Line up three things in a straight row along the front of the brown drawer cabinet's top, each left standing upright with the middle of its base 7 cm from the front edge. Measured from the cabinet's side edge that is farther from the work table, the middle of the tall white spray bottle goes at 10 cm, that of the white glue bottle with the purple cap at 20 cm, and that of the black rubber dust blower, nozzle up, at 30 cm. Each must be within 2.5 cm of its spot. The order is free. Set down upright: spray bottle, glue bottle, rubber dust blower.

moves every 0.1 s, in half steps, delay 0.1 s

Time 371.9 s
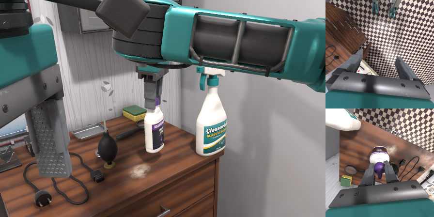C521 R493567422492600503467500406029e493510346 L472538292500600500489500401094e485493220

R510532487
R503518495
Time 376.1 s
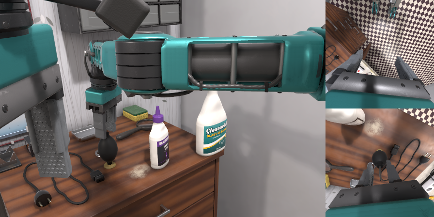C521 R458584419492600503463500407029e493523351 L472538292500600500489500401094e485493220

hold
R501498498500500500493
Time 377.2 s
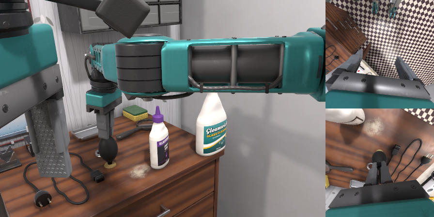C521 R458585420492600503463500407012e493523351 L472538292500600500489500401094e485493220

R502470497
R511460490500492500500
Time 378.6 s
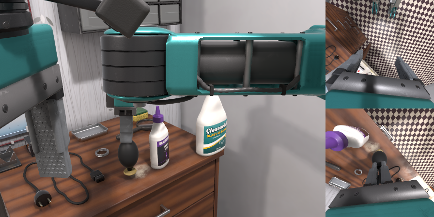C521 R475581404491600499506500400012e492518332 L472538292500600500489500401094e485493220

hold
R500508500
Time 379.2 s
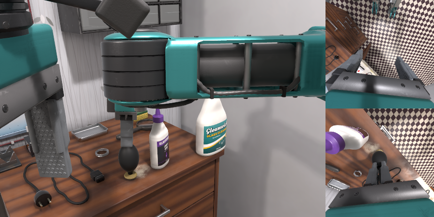C521 R475584404491600499506500400012e492520333 L472538292500600500489500401094e485493220

R500504500500500500521
hold
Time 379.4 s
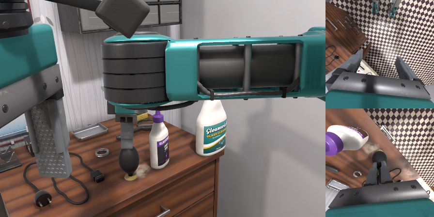C521 R475584404491600499506500400012e492520333 L472538292500600500489500401094e485493220

hold
R498502499
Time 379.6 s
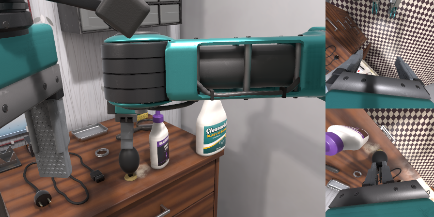C521 R475584404491600499506500400025e492520333 L472538292500600500489500401094e485493220

hold
hold
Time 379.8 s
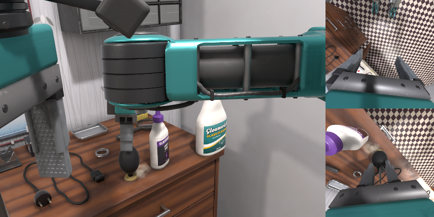C521 R474585404491600499506500400033e492520333 L472538292500600500489500401094e485493220

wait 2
R503466499500500500529
R507430500
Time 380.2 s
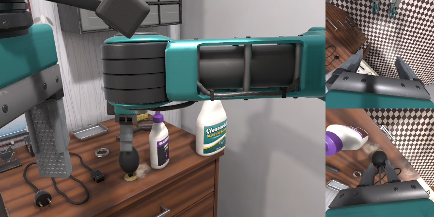C521 R475584404492600499506500400033e492519332 L472538292500600500489500401094e485493220

R514402499500492500500
R526394499499484502500e507438500
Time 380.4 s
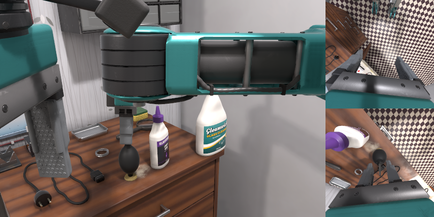C521 R475575404491600499507500400046e492514332 L472538292500600500489500401094e485493220

R557410501498478503500e509440501
R590434509498474503500e509450512
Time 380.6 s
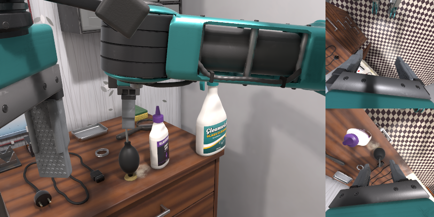C521 R479563404490600498514500401062e493507332 L472538292500600500489500401094e485493220

R598450530498472503500
R598456551498472503500
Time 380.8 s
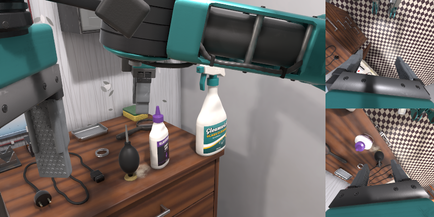C521 R490556405489599496524499403062e494502335 L472538292500600500489500401094e485493220

R595458563498472503500
R592458569499472502500
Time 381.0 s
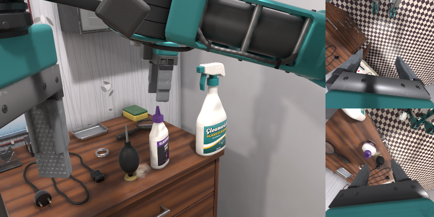C521 R500552412488599494535499406062e496497344 L472538292500600500489500401094e485493220

R591456570501472503500
R590458568500472504500
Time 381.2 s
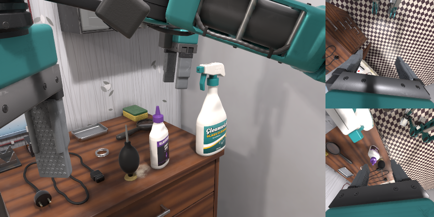C521 R510547419487599493544499410062e499493355 L472538292500600500489500401094e485493220

R590458568498474503500
R587460565499476502500
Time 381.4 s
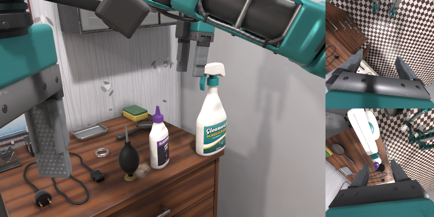C521 R520542427486599491554500416062e505489365 L472538292500600500489500401094e485493220

R571468554501482503500
R551476540
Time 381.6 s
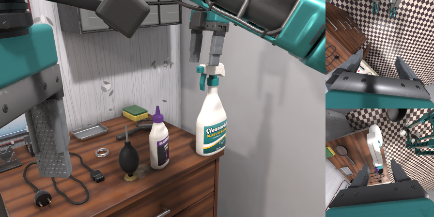C521 R530538434486598489561500420062e510486373 L472538292500600500489500401094e485493220

R527486521500498500500
hold
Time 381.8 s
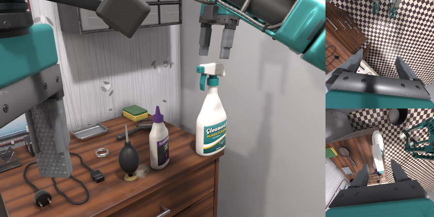C521 R534536437486598489562500422062e513485376 L472538292500600500489500401094e485493220

R500500500501500498500
hold
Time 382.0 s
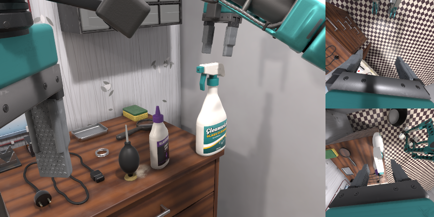C521 R535535437486598489562500422062e513485376 L472538292500600500489500401094e485493220

R498504499
R496522500
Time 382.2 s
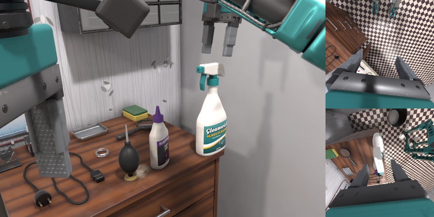C521 R535536437487598489562500422062e513485376 L472538292500600500489500401094e485493220

R493540500500500500460
R493544500
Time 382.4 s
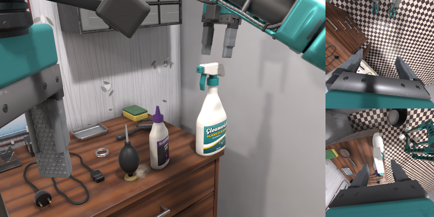C521 R534539437487599489563500422062e512487376 L472538292500600500489500401094e485493220

R495534497
R498518496
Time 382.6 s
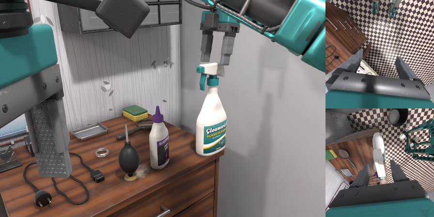C521 R534543437487598489562500422049e511489376 L472538292500600500489500401094e485493220

hold
hold
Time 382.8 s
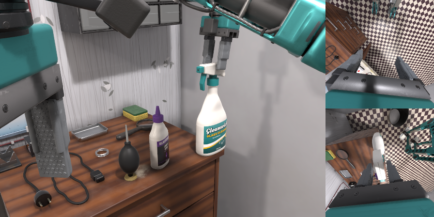C521 R533545437487598489562500422031e511489376 L472538292500600500489500401094e485493220

R499500502500498500481
hold
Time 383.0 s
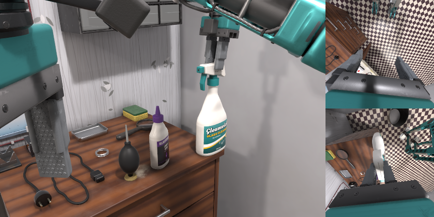C521 R533545437487598489562500422024e511489376 L472538292500600500489500401094e485493220

hold
hold
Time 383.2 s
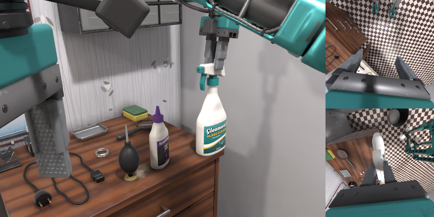C521 R533545437487598489563500422024e511489376 L472538292500600500489500401094e485493220

R500482500
R494464499
R468452495
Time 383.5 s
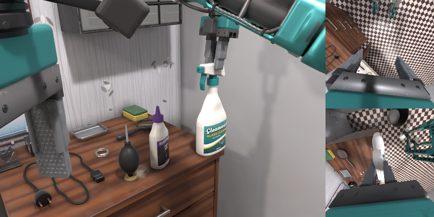C521 R533543437487598488563499422024e511488375 L472538292500600500489500401094e485493220

R441450493
R422470491
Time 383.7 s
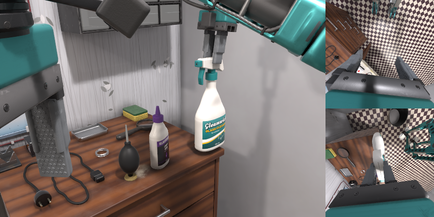C521 R529538437487599489563499422024e510487373 L472538292500600500489500401094e485493220

R421494492
R441516493
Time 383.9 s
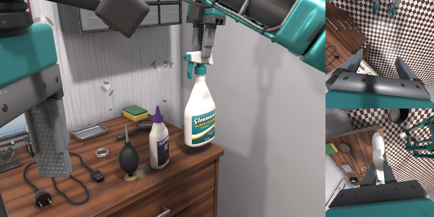C521 R520536436487599489563500422024e508488370 L472538292500600500489500401094e485493220

R470524496
R490514497
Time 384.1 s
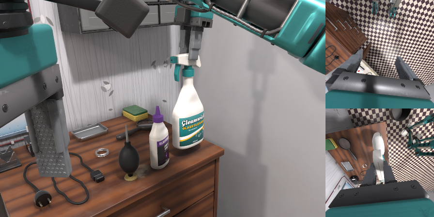C521 R514539435487598489563500422024e506490369 L472538292500600500489500401094e485493220

hold
R501494498
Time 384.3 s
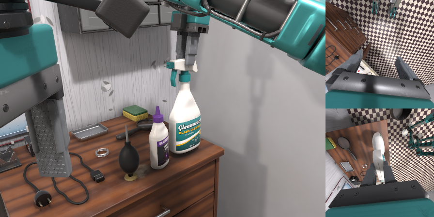C521 R513541435487598489563500422024e506490369 L472538292500600500489500401094e485493220

hold
R502496501e503494499
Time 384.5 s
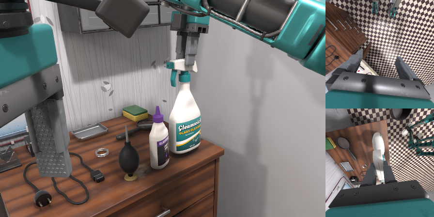C521 R513541435487599489563500422024e506490369 L472538292500600500489500401094e485493220

R502504501e503496499
R501510498
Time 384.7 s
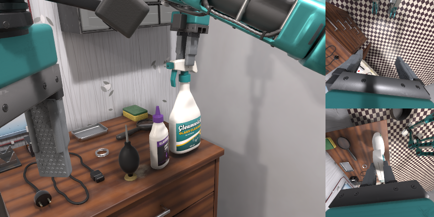C521 R513542435487599489563500422024e506490369 L472538292500600500489500401094e485493220

R501512498
R501508498
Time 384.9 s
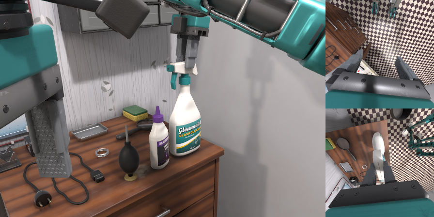C521 R513543435487599489563500422024e506491369 L472538292500600500489500401094e485493220

R501504498
R498504499500500500520
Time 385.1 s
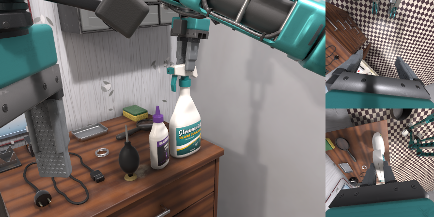C521 R514545435487599489563500422024e505491369 L472538292500600500489500401094e485493220

R500500500
hold
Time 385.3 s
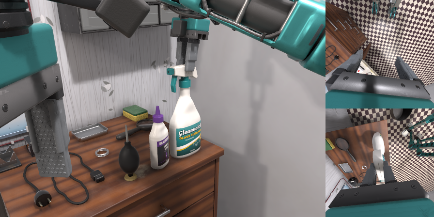C521 R513545435487599489563500422024e505492369 L472538292500600500489500401094e485493220

hold
hold
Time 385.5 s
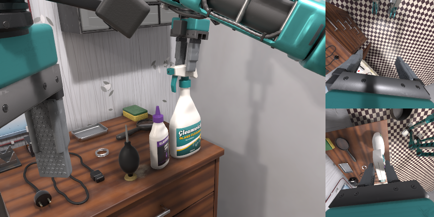C521 R513545435487599489563500422041e505491369 L472538292500600500489500401094e485493220

hold
hold
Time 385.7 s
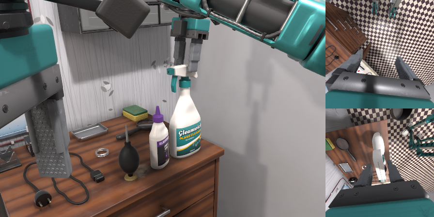C521 R514545435487599489563500422044e506491369 L472538292500600500489500401094e485493220

hold
R507468497500500500526
R517434491500500500540
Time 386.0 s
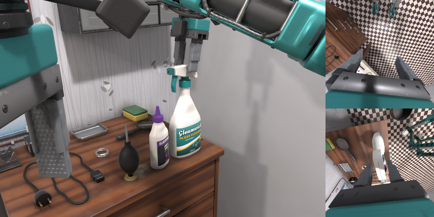C521 R514542435487599489563500422044e506490369 L472538292500600500489500401094e485493220

R535426469500500500540e517446475
R549440448500500500540e518438457
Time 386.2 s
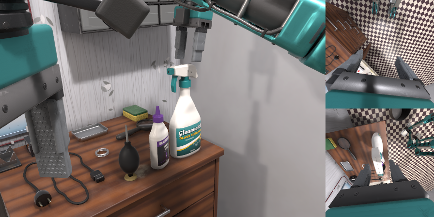C521 R517534432487599489563500422062e508485366 L472538292500600500489500401094e485493220

R549462445e510456455
R539482454
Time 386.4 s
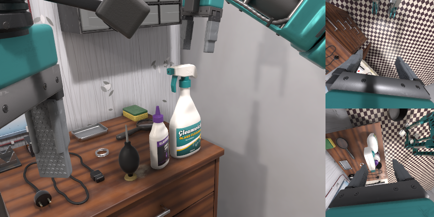C521 R523529426486598489563500422080e509479361 L472538292500600500489500401094e485493220

R523496474
hold
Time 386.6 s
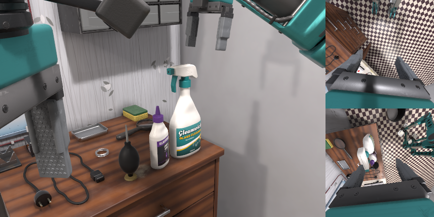C521 R526529422486598489563500422093e509478359 L472538292500600500489500401094e485493220

R500500500
hold
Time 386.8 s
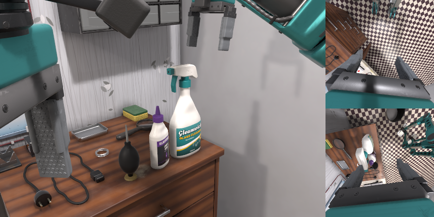C521 R526529422487598489563500422093e509478359 L472538292500600500489500401094e485493220

hold
hold
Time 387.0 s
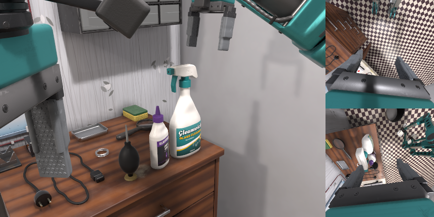C521 R526529422487599489563500422093e509478359 L472538292500600500489500401094e485493220

hold
hold
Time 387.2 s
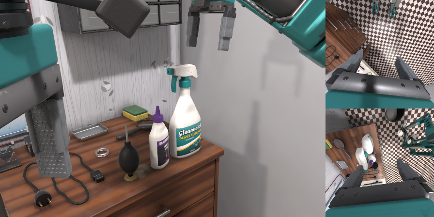C521 R526529422487599489563500422093e509478359 L472538292500600500489500401094e485493220

hold
hold
